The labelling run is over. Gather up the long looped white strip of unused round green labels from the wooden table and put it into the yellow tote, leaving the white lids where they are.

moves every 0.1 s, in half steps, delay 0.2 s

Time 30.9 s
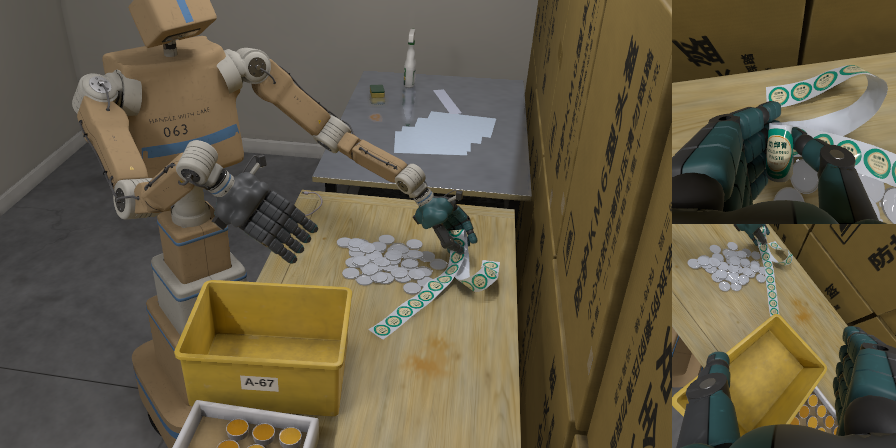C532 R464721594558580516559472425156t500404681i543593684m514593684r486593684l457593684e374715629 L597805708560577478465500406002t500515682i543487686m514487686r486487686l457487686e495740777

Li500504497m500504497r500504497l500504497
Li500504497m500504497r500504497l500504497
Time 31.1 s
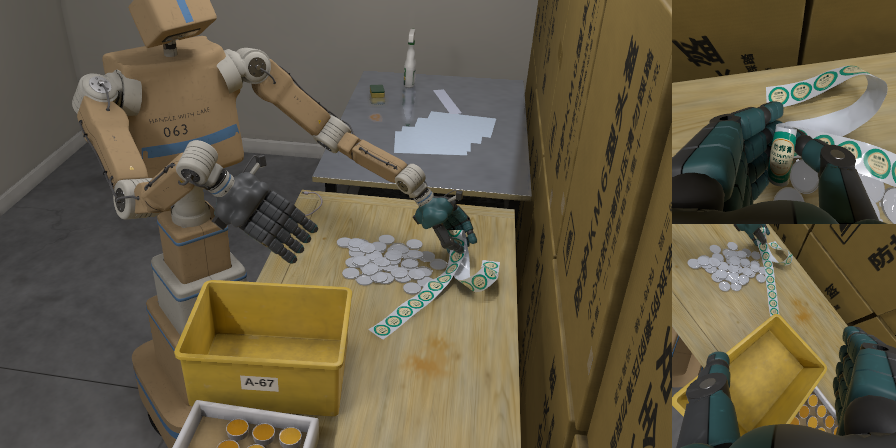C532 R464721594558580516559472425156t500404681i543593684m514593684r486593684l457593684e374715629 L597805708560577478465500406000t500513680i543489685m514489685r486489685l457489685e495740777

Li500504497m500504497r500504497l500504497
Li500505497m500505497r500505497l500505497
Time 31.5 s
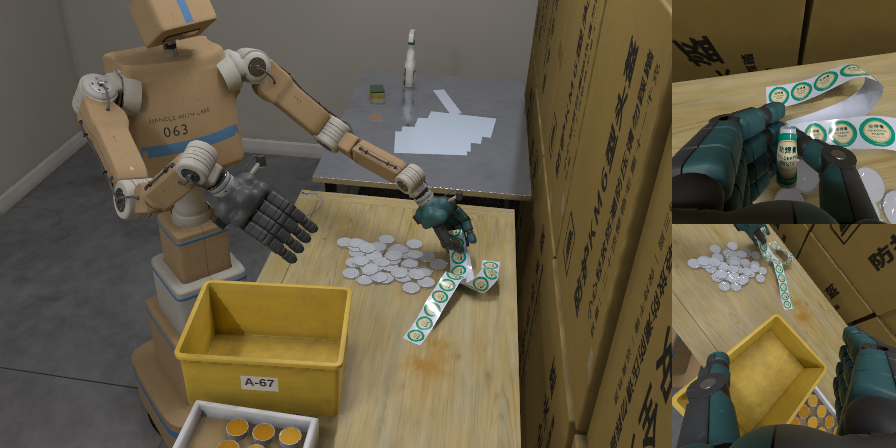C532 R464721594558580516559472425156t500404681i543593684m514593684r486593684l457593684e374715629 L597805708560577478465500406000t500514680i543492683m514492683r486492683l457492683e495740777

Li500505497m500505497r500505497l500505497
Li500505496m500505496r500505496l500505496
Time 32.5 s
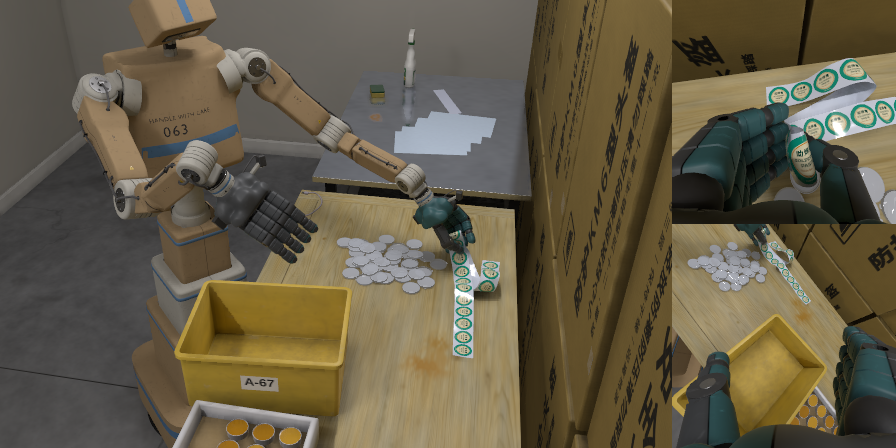C532 R464721594558580516559472425156t500404681i543593684m514593684r486593684l457593684e374715629 L597805708560577478465500406000t500517681i543496678m514496678r486496678l457496678e495740777

hold
hold
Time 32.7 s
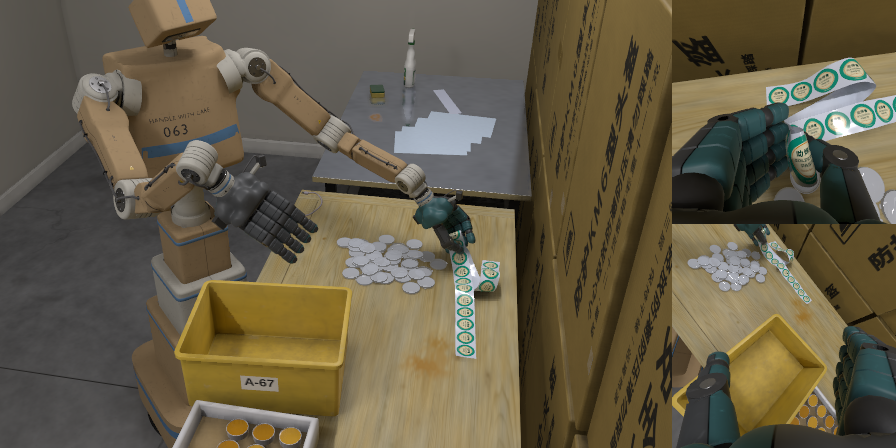C532 R464721594558580516559472425156t500404681i543593684m514593684r486593684l457593684e374715629 L597805708560577478465500406000t500517681i543496678m514496678r486496678l457496678e495740777

R491496496 L496488498t500499499i500490505m500489505r500489505l500490505
R482494486497502501500 L495480496500502500500i500494505l500494505
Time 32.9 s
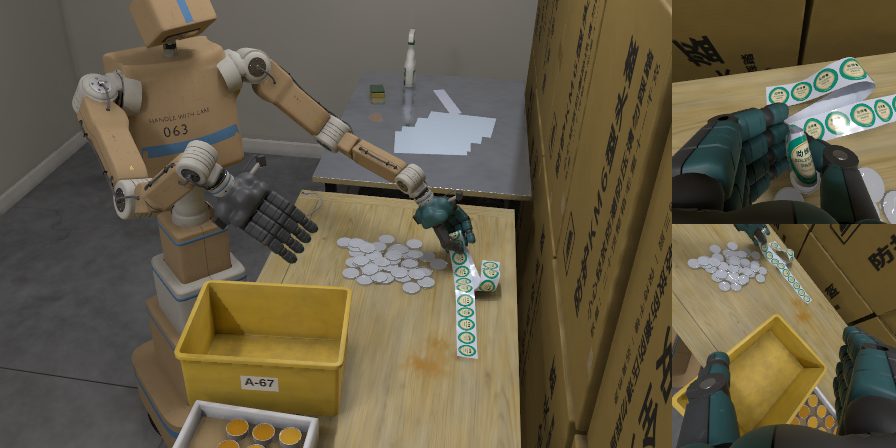C532 R464721594558580516559472425156t500404681i543593684m514593684r486593684l457593684e374715629 L597805708560577478465500406000t500517681i543496678m514496678r486496678l457496678e495740777

R469490470495506502500 L496472494501504498500t500499500
R456488455495510502500 L495464491503506499500m500495502r500495502
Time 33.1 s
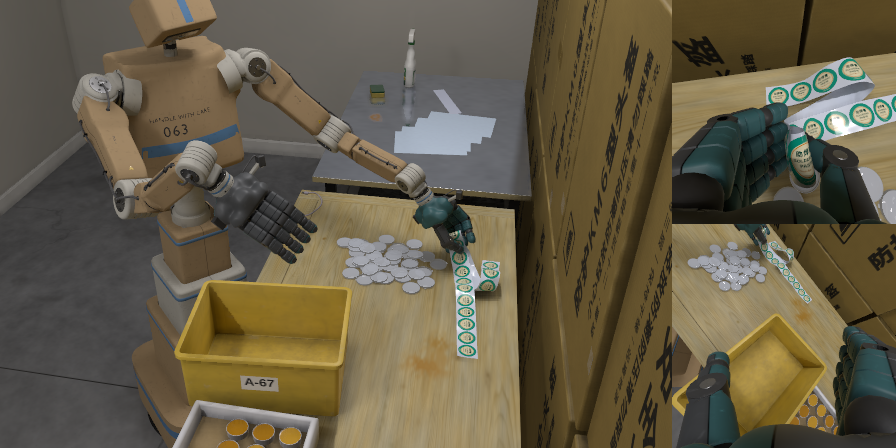C532 R464721593558580516559472425156t500404681i543593684m514593684r486593684l457593684e374715629 L597804708560577478465500406000t500517680i543492680m514492680r486492680l457492680e495740778

R444486444494512504500 L495454487503508497500i500503501l500503501
R434482435492514503500 L494446484503510497500
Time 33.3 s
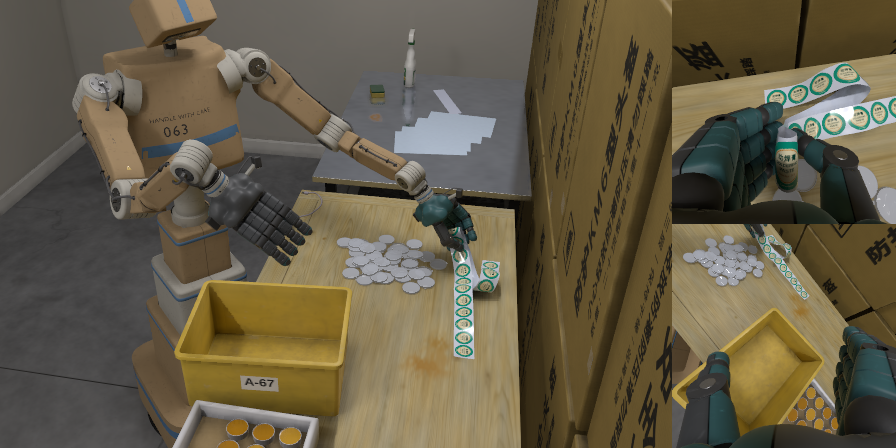C532 R460720589558581512557471424156t500404681i543593684m514593684r486593684l457593684e372714627 L597801707560576477464501407003t500516680i543488683m514488683r486488683l457488683e495740778

R428478433490514504500 L493438482505512498500i500504500l500504500
R426478434490516504500 L494428478505514498500i500505500l500505500
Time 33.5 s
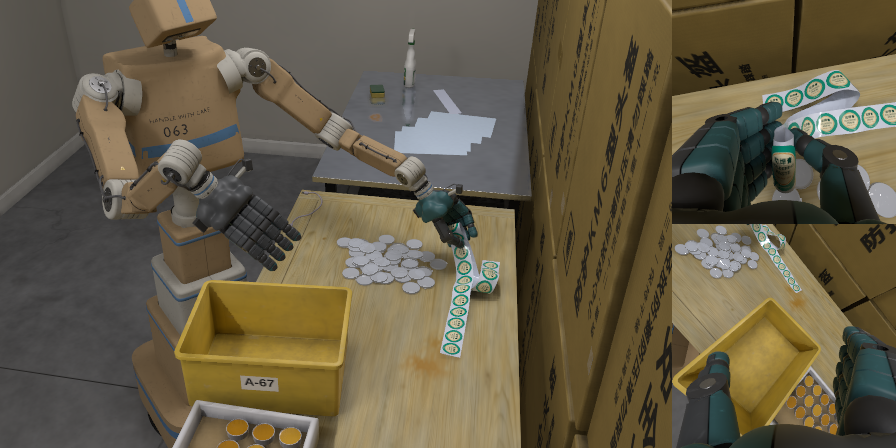C532 R454719582557582508554470422156t500404681i543593684m514593684r486593684l457593684e368713625 L596796705560576476461503408003t500516681i543487683m514487683r486487683l457487683e496739779

R427476437491516505500 L494418474506516496500
R424474438491514505500 L492410473506518496500
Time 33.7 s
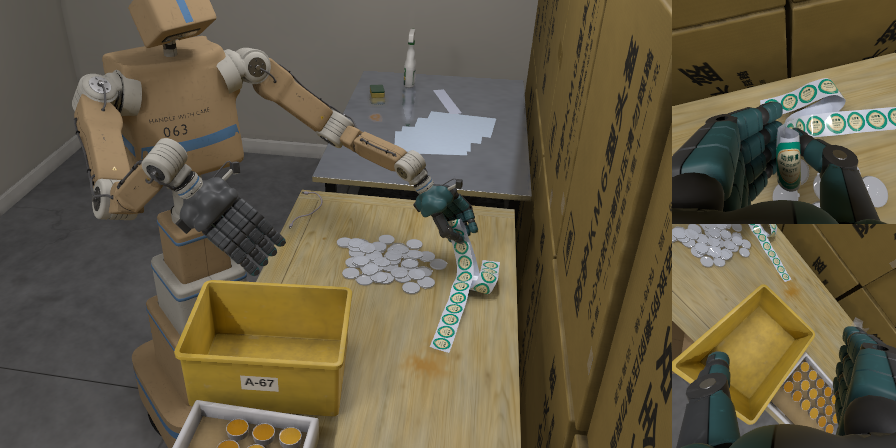C532 R446717575556583502550467420156t500404681i543593684m514593684r486593684l457593684e363711622 L596789703560576475456505410003t500516681i543488683m514488683r486488683l457488683e498737780

R423472441490514504500 L492400468506520496500i500505500l500505500
R421472445490514504500 L491396466506520496500
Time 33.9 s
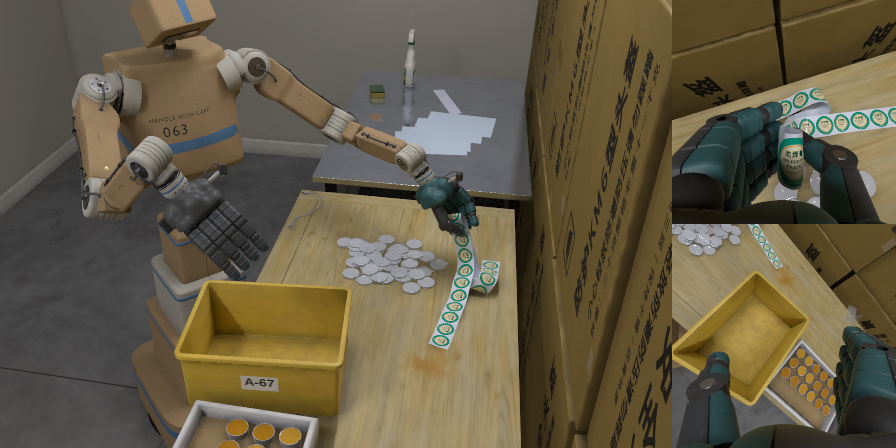C532 R439715568554584496546466418156t500404681i543593684m514593684r486593684l457593684e358709619 L595781700559576473451508413002t500516681i543488683m514488683r486488683l457488683e500734781

R420470447491516507500 L491394466506520496500
R418468448491516507500 L491392466506520496500t500495498i500502499m500502499r500502499l500502499
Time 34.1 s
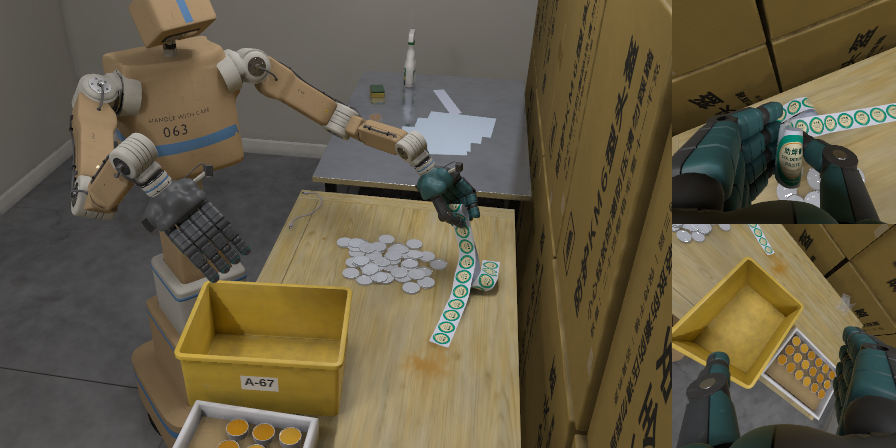C532 R430712561553584490543463417156t500404681i543593684m514593684r486593684l457593684e352707617 L594771696558576471445511417002t500516681i543488684m514488684r486488684l457488684e503731781

R419466451490514504500 L491392466509522495500t500487495i500505498m500505498r500505498l500505498
R419466455490514504500 L491392466509522495500t500480491i500508497m500508497r500508497l500508497
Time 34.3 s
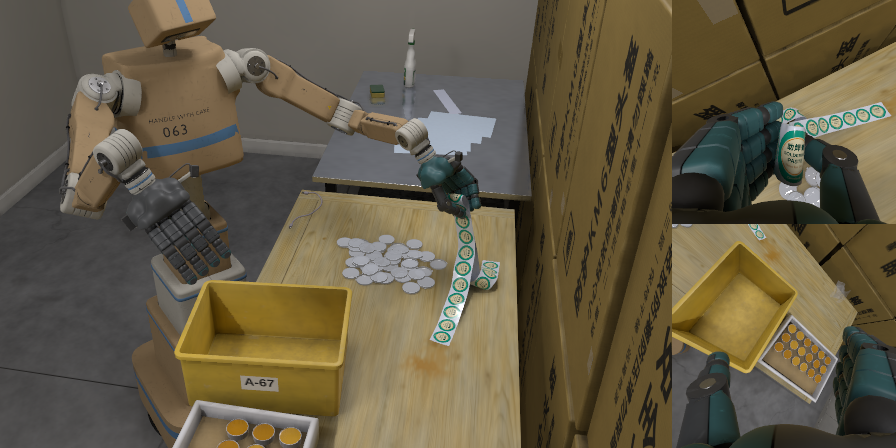C532 R422709555550585484539462416156t500404681i543593684m514593684r486593684l457593684e347705615 L593760693557576468439514422002t500516681i543488684m514488684r486488684l457488684e506726780

R427468463491512505500 L489392465506520496500t500481490i500508497m500508497r500508497l500508497
R437472469494510504500 L490392467506520496500t500482491i500508497m500508497r500508497l500508497
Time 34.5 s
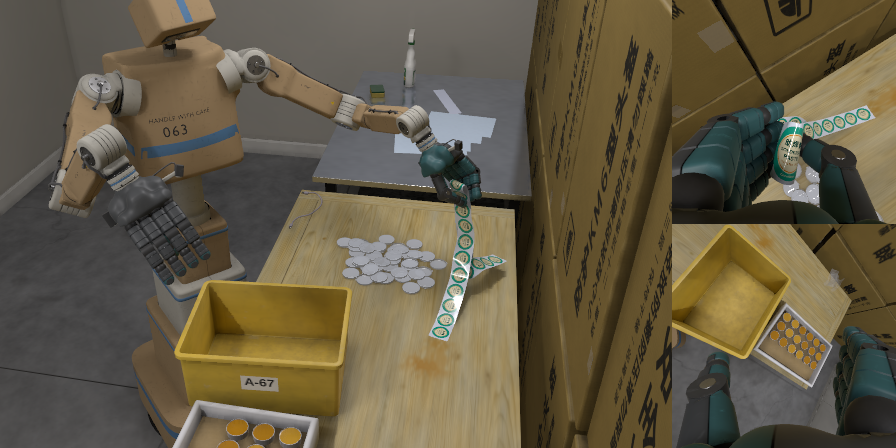C532 R413705550547585478535459416156t500404681i543593684m514593684r486593684l457593684e342702613 L592749689556576466433518428000t500512679i543490683m514490683r486490683l457490683e509722779

R457480479495508502500 L490394467508522497500
R474488489 L489394465508522497500
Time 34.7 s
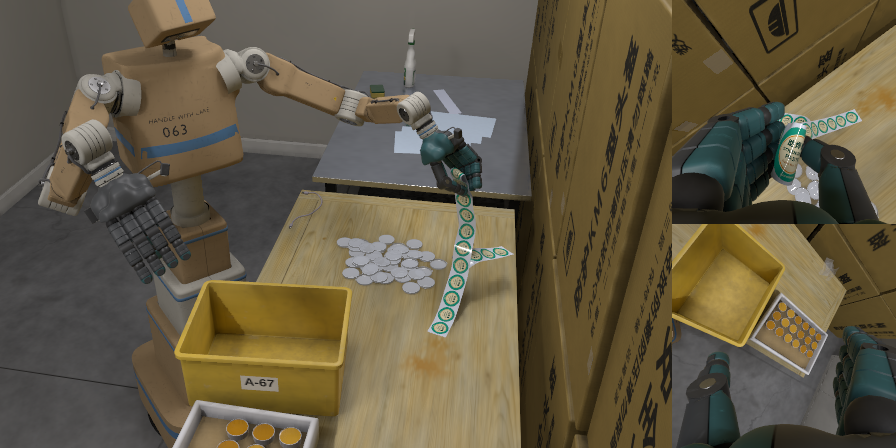C532 R406702546545585474532457415156t500404681i543593684m514593684r486593684l457593684e337700612 L591737685555576464428520433000t500512679i543491683m514491683r486491683l457491683e512717776

R488494497499502502500 L485396463507520494500
L481398464505520493500
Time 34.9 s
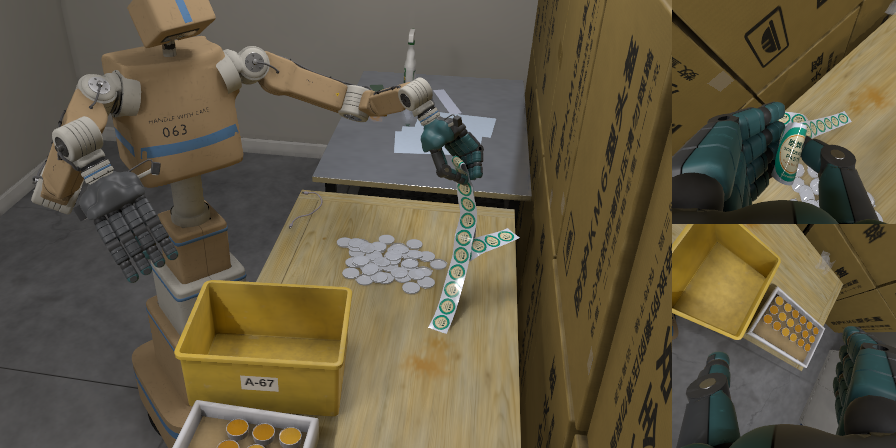C532 R402701544544585472530456415156t500404681i543593684m514593684r486593684l457593684e334698612 L590726681553576462423523440000t500512679i543491683m514491683r486491683l457491683e515711772

L474404463504520495500
L468406463504520495500
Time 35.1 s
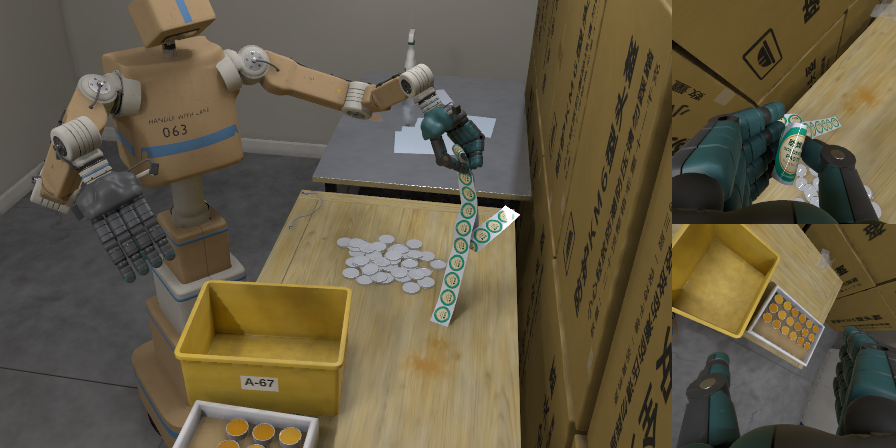C532 R401700543543586471530456415156t500404681i543593684m514593684r486593684l457593684e333697612 L589715677551576460419527447000t500512679i543491683m514491683r486491683l457491683e517707767

L461410459504520495500
R495498502 L457414458504522495500
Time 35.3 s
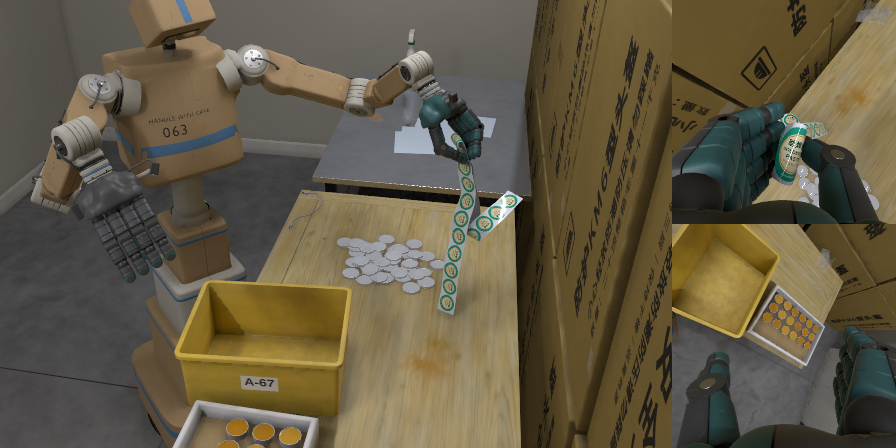C532 R401700543543586471530456415156t500404681i543593684m514593684r486593684l457593684e333697612 L586706673549576457416529454000t500512679i543491683m514491683r486491683l457491683e519702762

L449420457502522494500
L443426454502520494500
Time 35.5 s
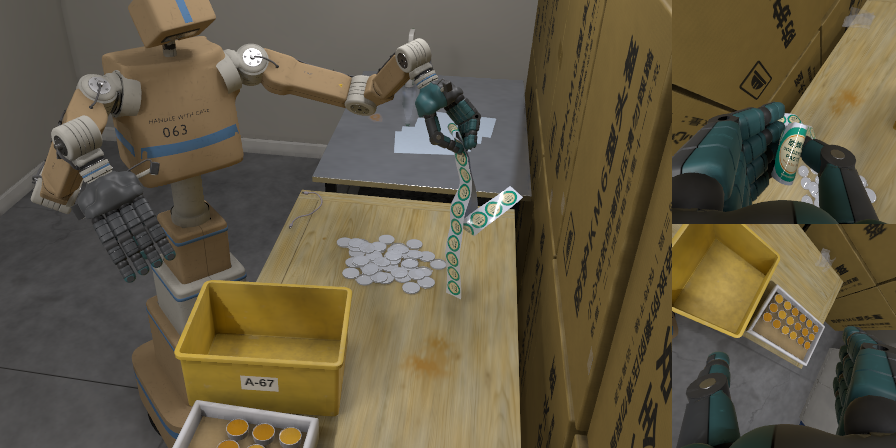C532 R401700543543586471530456415156t500404681i543593684m514593684r486593684l457593684e333697612 L582696668547576455413531461000t500512679i543491683m514491683r486491683l457491683e519698757

L437430454500520496500
L433434452500522496500
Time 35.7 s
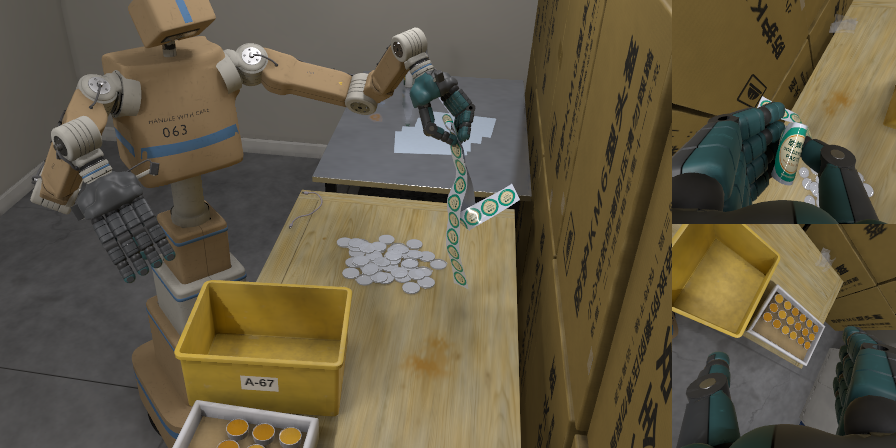C532 R401701543543586471530456415156t500404681i543593684m514593684r486593684l457593684e333697612 L576688663545575452411533469000t500512679i543491683m514491683r486491683l457491683e520695751

L427440452500522496500
L423444452500522496500
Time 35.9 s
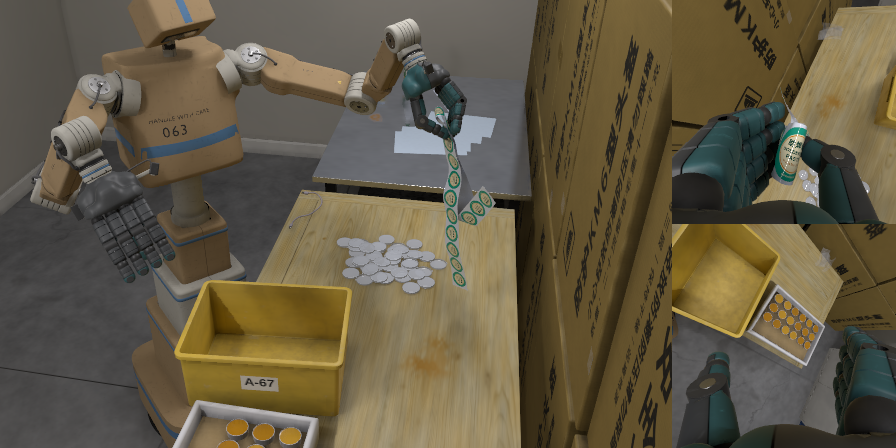C532 R401701543543586471530456415156t500404681i543593684m514593684r486593684l457593684e333697612 L570681658543575449410535475000t500512679i543491683m514491683r486491683l457491683e519692746

L419446451500524496500
L420448449499524497500
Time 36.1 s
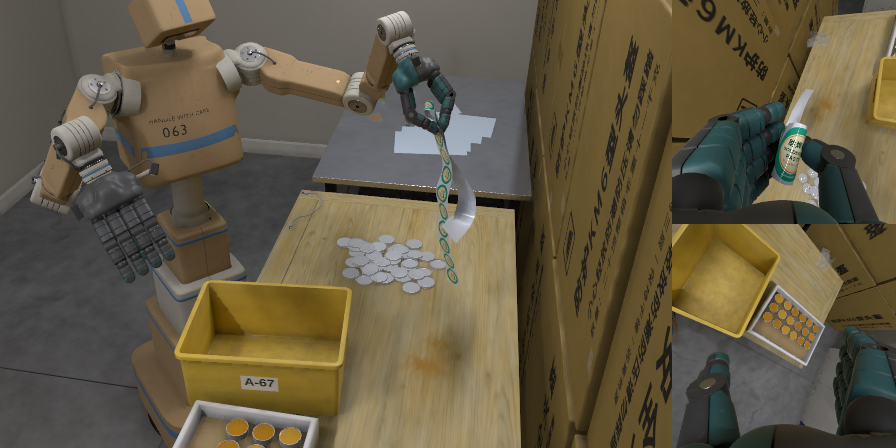C532 R401701543543586471530456415156t500404681i543593684m514593684r486593684l457593684e333697612 L562675652540574446408537483000t500512679i543491683m514491683r486491683l457491683e518690740

L420452447499522497500
L420456449498522495500
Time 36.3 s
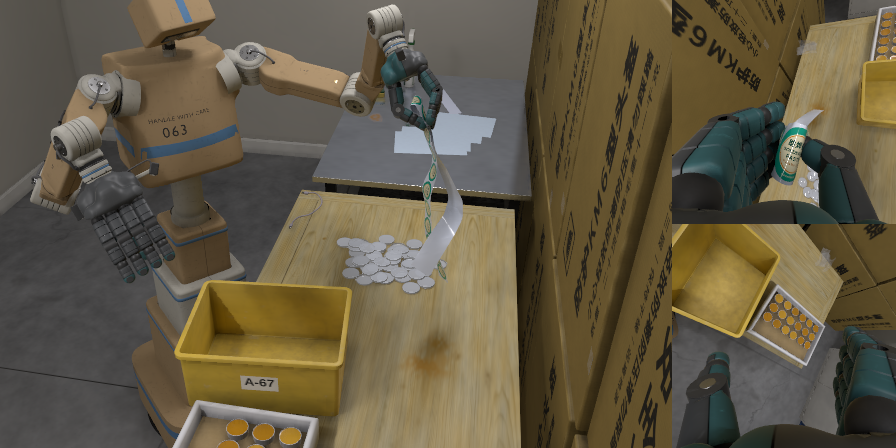C532 R401701543543586471530457415156t500404681i543593684m514593684r486593684l457593684e333697612 L553670647536573442408538491000t500512679i543491683m514491683r486491683l457491683e516688734

L418458448498524495500
L418460448499524497500
